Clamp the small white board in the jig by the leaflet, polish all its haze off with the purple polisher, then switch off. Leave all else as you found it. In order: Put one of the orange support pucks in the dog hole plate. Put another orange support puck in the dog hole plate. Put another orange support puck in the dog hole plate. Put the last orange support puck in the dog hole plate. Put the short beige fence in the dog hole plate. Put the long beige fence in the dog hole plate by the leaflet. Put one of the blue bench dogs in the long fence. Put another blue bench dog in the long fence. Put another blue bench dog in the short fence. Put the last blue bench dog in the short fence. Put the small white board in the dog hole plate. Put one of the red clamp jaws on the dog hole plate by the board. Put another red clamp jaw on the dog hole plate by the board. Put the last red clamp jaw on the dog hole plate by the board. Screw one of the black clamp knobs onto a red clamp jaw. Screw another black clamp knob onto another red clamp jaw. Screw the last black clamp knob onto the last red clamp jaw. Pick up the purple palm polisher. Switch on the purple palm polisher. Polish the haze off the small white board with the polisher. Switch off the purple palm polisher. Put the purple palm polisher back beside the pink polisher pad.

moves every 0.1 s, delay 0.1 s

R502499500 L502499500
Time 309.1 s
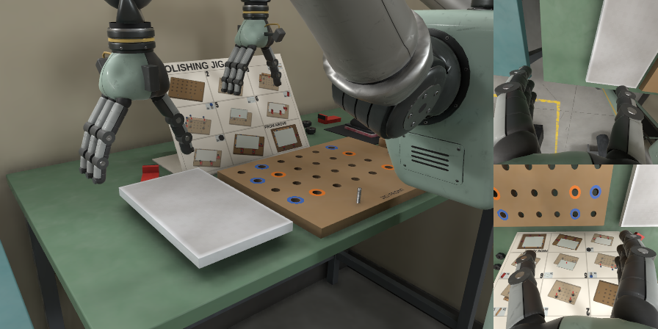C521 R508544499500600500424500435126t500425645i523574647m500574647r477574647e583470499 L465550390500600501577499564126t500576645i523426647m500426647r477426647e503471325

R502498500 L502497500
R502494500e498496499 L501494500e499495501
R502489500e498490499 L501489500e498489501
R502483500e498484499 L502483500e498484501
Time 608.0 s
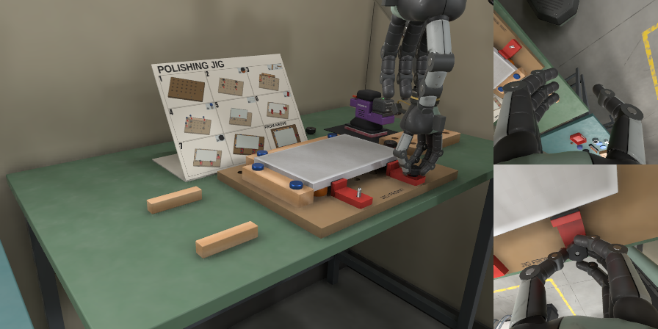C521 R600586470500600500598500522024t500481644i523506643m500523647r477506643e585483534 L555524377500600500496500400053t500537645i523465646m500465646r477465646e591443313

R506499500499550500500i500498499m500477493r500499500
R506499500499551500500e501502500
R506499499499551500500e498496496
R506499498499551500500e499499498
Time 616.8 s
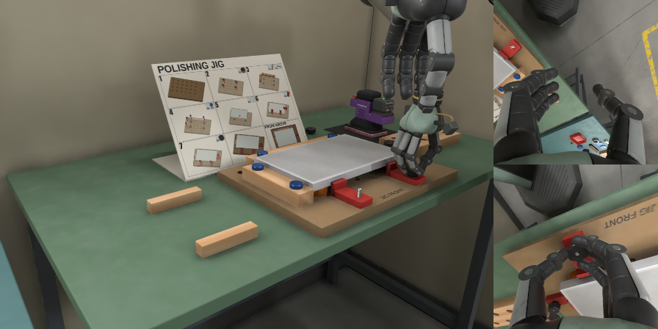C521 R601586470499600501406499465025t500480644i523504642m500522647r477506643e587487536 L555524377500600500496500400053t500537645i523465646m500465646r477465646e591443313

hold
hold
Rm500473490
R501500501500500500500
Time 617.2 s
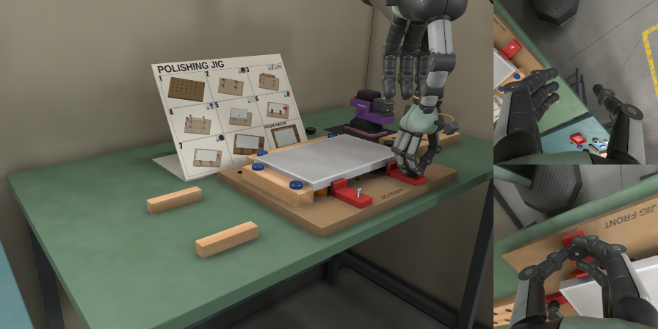C521 R601586470499600501406499465025t500480644i523504642m500522647r477506643e587487535 L555524377500600500496500400053t500537645i523465646m500465646r477465646e591443313

hold
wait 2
Rt500515494m500479493r500497498
Rt500505498m500493498r500499499
Rt500499500m500500501r500501500
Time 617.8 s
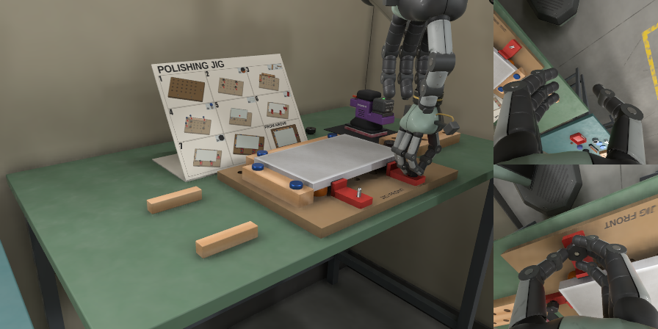C521 R601586470498600501407499464025t500480644i523504642m500523647r477505642e587487536 L555524377500600500496500400053t500537645i523465646m500465646r477465646e590443313

Ri500501500m500501500
Rt500499500i500502500r500501500
Rm500500499r500502500
R501499500t500497500i500505501m500502500r500504501
Rt500492500i500514502m500506499r500513502
Rt500490500i500520504m500507499r500520503
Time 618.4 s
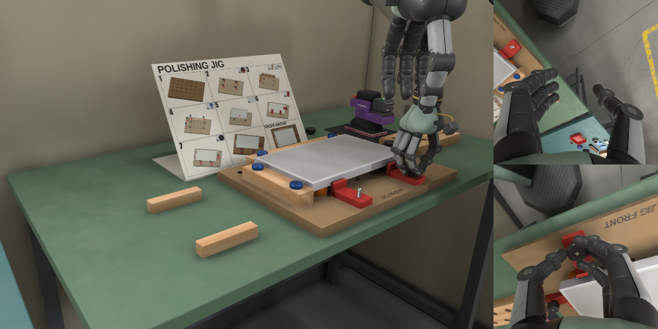C521 R601586470499600501406499465031t500477644i523507642m500526648r477508643e587487536 L555524377500600500496500400053t500537645i523465646m500465646r477465646e590443313

Rt500493500m500503499r500522503
Rt500497501m500499500r500512502
Rt500501501i500505501m500497500r500504501
R501497501t500498501i500506501m500501500r500503501
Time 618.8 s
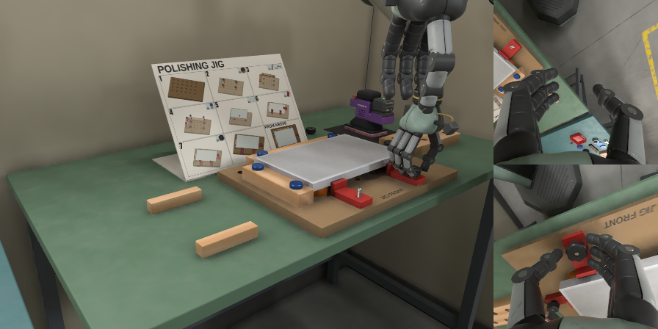C521 R601586470499600501406499465042t500470645i523525646m500529647r477528646e587487536 L555524377500600501496501400053t500537645i523465646m500465646r477465646e590443313

R501483501500499500500t500497500i500506501m500503500r500504500e494477497
R500469504500496500500e493461500
R493475524500490500500
R484489546500484499500r500501500
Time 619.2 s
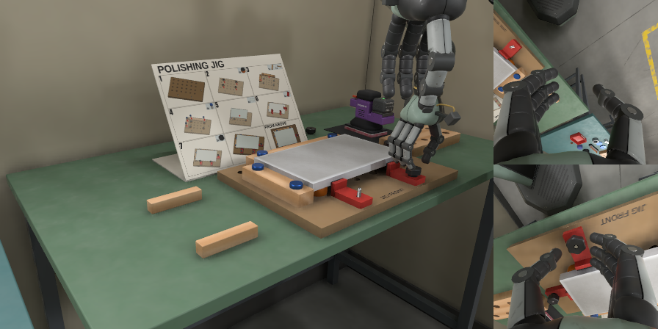C521 R599577474498600501409499458047t500467645i523531647m500531647r477532646e587476539 L555524376500600501496501400053t500537645i523465646m500465646r477465646e590443313

R480496558500481499500t500499500i500501500
R479499561500481499500
R478499560500480500500
R478499558500480500500
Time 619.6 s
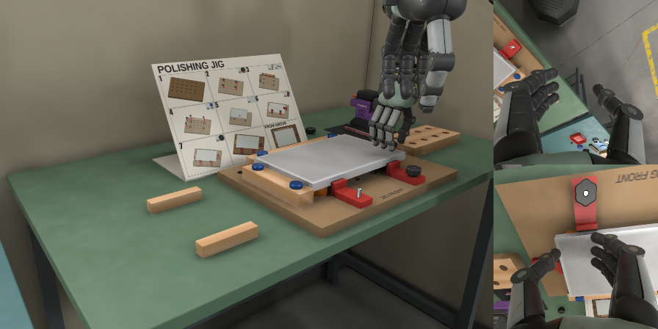C521 R591576496500600500422500437047t500467645i523532647m500532647r477532646e605470562 L555524377500600500496500400053t500537645i523465646m500465646r477465646e590443313

R478499558501480500500
R478499558501480500500
R479499557500481500500
R478500559500481500500
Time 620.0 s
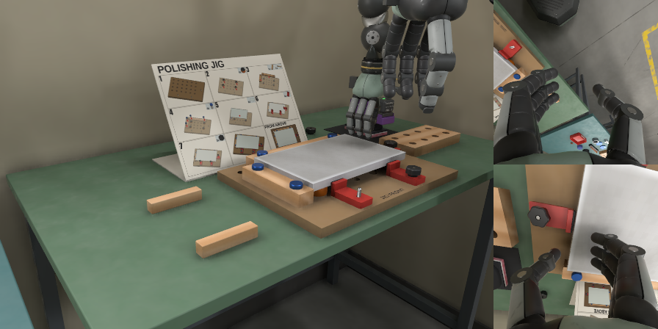C521 R581576521500600500444500417047t500467645i523532647m500532647r477532646e622468574 L556524377500600501496501400053t500537645i523465646m500465646r477465646e591443313

R478500558501480500500e517493509
R478499558501480500500e509493504 Le499496503
R478500558501480500500e505499502
R478502557500481500500
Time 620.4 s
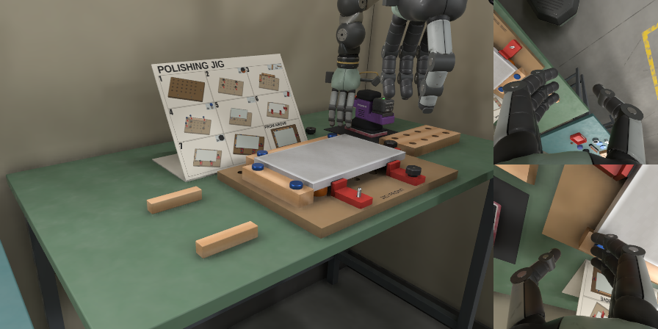C521 R570577550500600500474500404047t500467645i523532647m500532647r477532646e627466577 L555523377500600500496500400053t500537645i523465646m500465646r477465646e591442313

R479506555500481500500
R480507553501482500500
R483507546501484500500
R486506535501487500500e488509494 Le498500501
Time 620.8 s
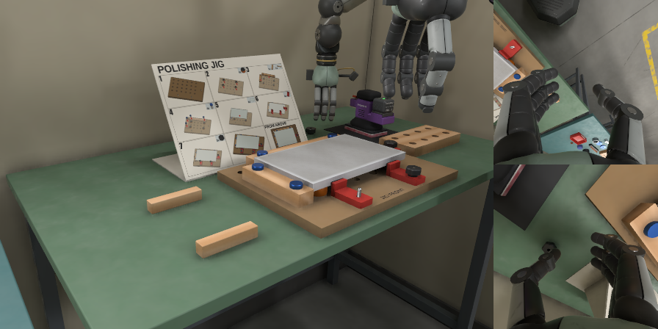C521 R561580573501600500500500400047t500467645i523532647m500532647r477532646e624467575 L555524377500600500496500400053t500537645i523465646m500465646r477465646e591442313

R490504527501490501500
R494503519500493501500
R497501511
R500501504501499500500
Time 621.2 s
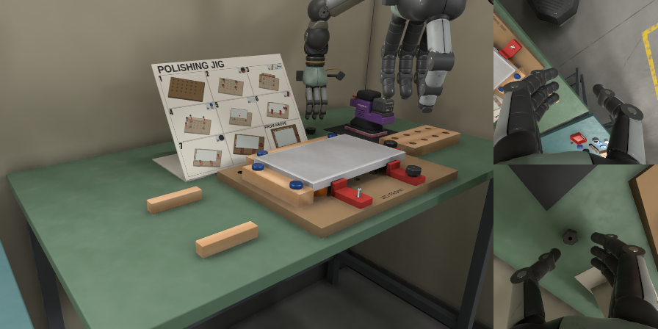C521 R558582582500600500510500401047t500467645i523532647m500532647r477532646e621470574 L555524377500600500496500400053t500537645i523465646m500465646r477465646e591442313

hold
R501499500
R501499500500500500500
hold
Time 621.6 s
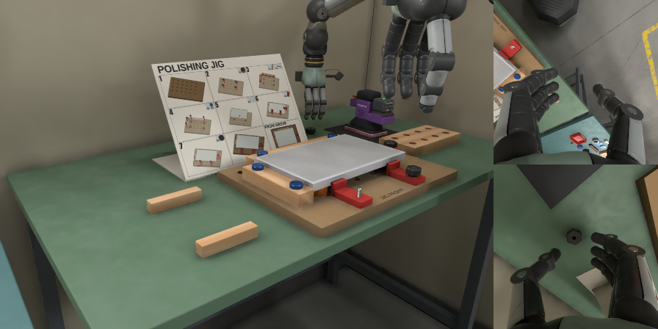C521 R557582583500600500511500401047t500467645i523532647m500532647r477532646e621470573 L555524377500600500496500400053t500537645i523465646m500465646r477465646e591442313

R501501500500499500500
R503509501500496500500
R504518502500493500500
R504522502500494501500e497517498
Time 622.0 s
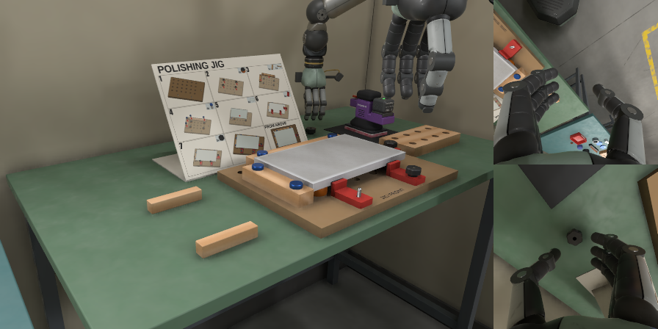C521 R558585583501600500515500401047t500467645i523532647m500532647r477532646e620472573 L556524377500600500496500400053t500537645i523465646m500465646r477465646e591442313

R503521501499496501500e498517497
R502517501e495514496
R501513500
R501510499
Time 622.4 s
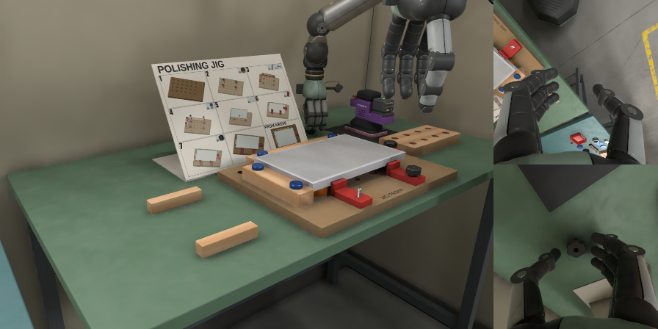C521 R559593584500600499520499402047t500467645i523532647m500532647r477532646e619478572 L556524377500600500496500400053t500537645i523465646m500465646r477465646e591442313

R501507499
R501504499
hold
hold
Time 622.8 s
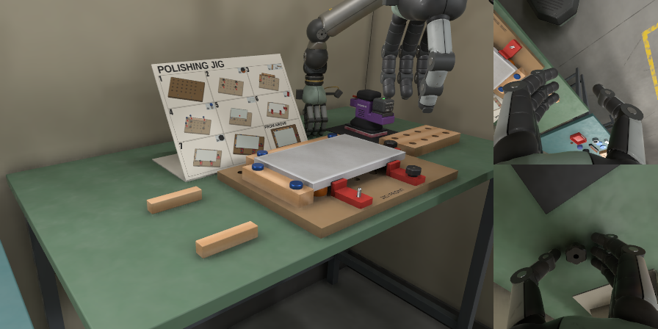C521 R559597584500600499520499402047t500467645i523532647m500532647r477532646e618479571 L556524377500600500496500400053t500537645i523465646m500465646r477465646e591442313

hold
hold
hold
R501498499
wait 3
R501502500501500500500
R501503500
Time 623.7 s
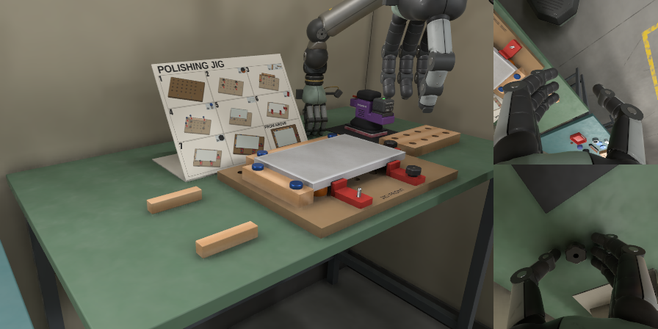C521 R559597584500600500520500402047t500467645i523532647m500532647r477532646e618479571 L556524377500600500496500400053t500537645i523465646m500465646r477465646e591442313

R501502500
hold
Rm500501500
hold
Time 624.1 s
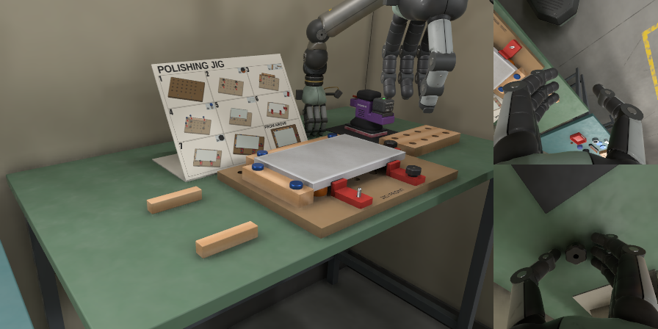C521 R559597583500600500520500402047t500467645i523532646m500532646r477532646e618480571 L556524377500600500496500400053t500537645i523465646m500465646r477465646e591442313

hold
R501500500
R501498500t500502500i500499500m500499500r500498500
Rt500505500i500495500m500495500r500495500
Rt500509500i500492500m500491500r500492500
Rt500511500i500489500m500489500r500489500
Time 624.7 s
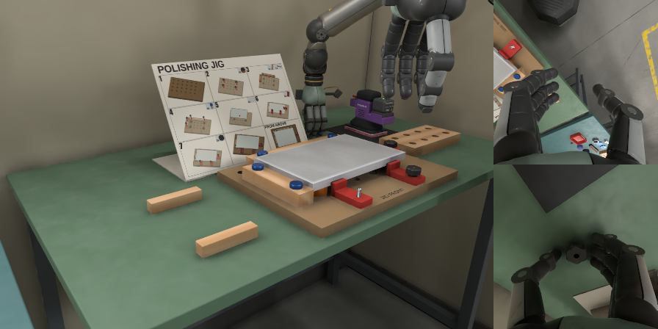C521 R559597584500600500520500402037t500472645i523527647m500526646r477527646e618479571 L555524377500600500496500400053t500537645i523465646m500465646r477465646e591442313

Rt500508500i500493500m500493500r500492500
Rt500505499i500498500m500498500r500498500
Rt500501500i500499500r500499500
Ri500496500r500497500
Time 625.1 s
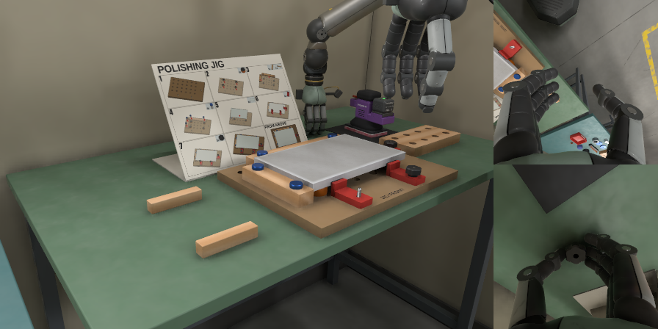C521 R559596584500600500520500402029t500477645i523522647m500523647r477522647e618479571 L555524377500600500496500400053t500537645i523465646m500465646r477465646e591442313

Rt500503500i500498500m500498500r500498500
Rt500507498i500497499m500495499r500497499
Rt500512496i500496498m500493498r500496498
hold
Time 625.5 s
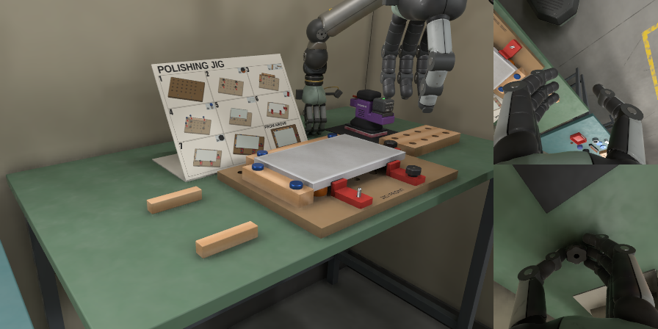C521 R559596584500600500520500402026t500479644i523518646m500523647r477519646e618479571 L556524377500600500496500400053t500537645i523465646m500465646r477465646e591442313

Rt500510497i500496499m500491498r500496499
Rm500489498
Rt500507498m500488497
Rm500487497r500498500
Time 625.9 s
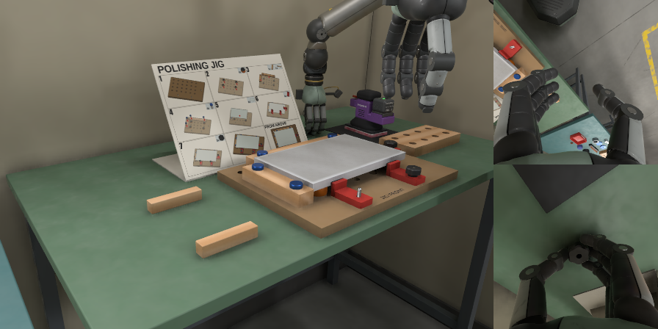C521 R559596584500600500520500402025t500482644i523515645m500525647r477515645e618479571 L556524377500600500496500400053t500537645i523465646m500465646r477465646e591442313

Rt500507498i500499500
R501496500
R502480500500497500500
R502462498500492500500
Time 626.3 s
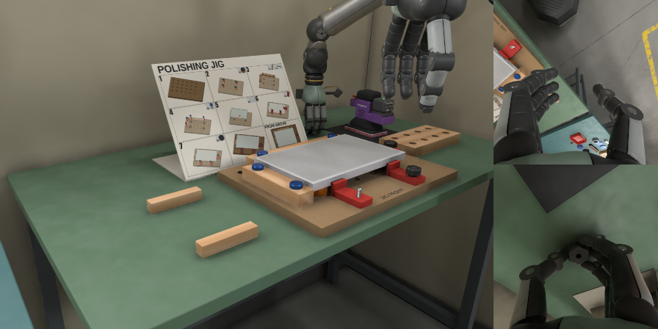C521 R559591584500600500523500403025t500481644i523514645m500524647r477514645e619477572 L555524377500600500496500400053t500537645i523465646m500465646r477465646e591442313

R502450489500484500500
R503449477500477500500
R504466458501475500500
R505487442501477499500t500508497i500499500m500486496r500499500e494487497
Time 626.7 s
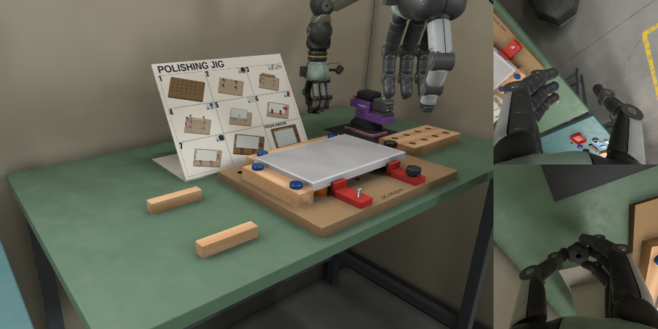C521 R560574570499600501553501415025t500481644i523514645m500524647r477514645e625466576 L556524377500600500496500400053t500537645i523465646m500465646r477465646e591442313

R504497434500477499500e487492493
R504500433500478499500e483496491
R506500432500478499500e479499488
R505498434500479500500e475496485
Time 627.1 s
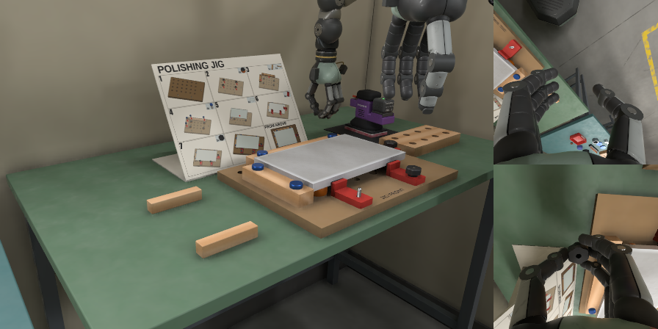C521 R561574545500600501575501434025t500482644i523513645m500524647r477513645e619464572 L555524377500600500496500400053t500537645i523465646m500465646r477465646e591442313

R506500434499478500500
R505500434499478500500
R505500435500478500500
R505499433500478500500e464499467
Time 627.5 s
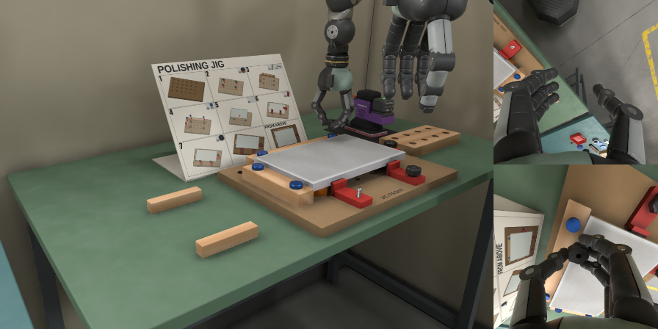C521 R563574516500600501593501463025t500482644i523513645m500524647r477513645e606464563 L556524377500600500496500400053t500537645i523465646m500465646r477465646e591442313

R505499433499478500500e464500462
R506499434500478500500e465502459
R506499434500479500500e466503454
R505500434499479500500e468501449
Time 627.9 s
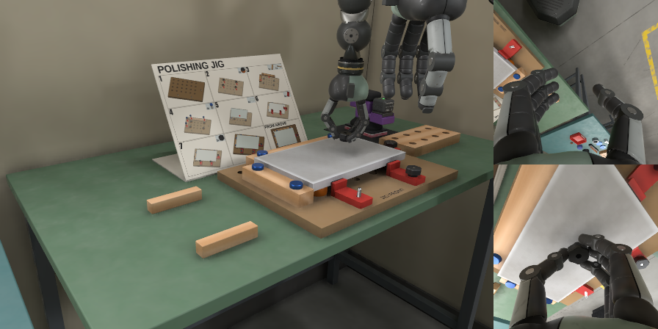C521 R565574484500600501600500498025t500482644i523513645m500524647r477513645e590464545 L555524377500600500496500400053t500537645i523465646m500465646r477465646e591442313

R505502434499478500500e472504447
R505502434500478500500 Le499499501
R506504437500479500500
R505503437499479500500
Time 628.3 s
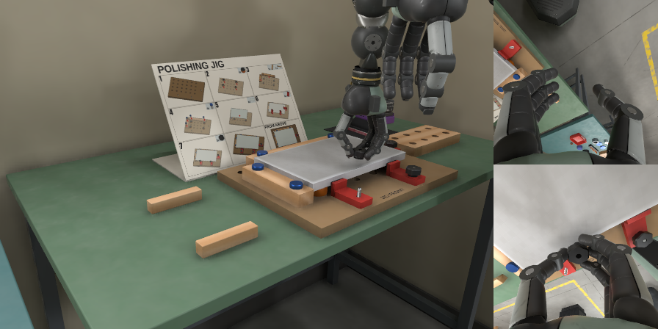C521 R566575458500600500596500527025t500482644i523513645m500524647r477513645e579465520 L555523377500600501496500400053t500537645i523465646m500465646r477465646e591442313

R506506448500482500500
R505504456499485500500
R504503468499489500500
R502501477499492501500
